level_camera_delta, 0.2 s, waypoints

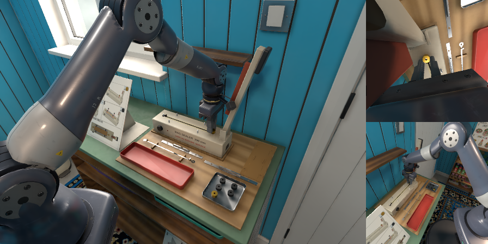R 81 497 636, 0 100 0, -57 0 -82, 18. Base. Camera 600, -3 59 81, 100 6 0

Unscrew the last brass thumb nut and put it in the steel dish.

R500500498500442500493 B500500500
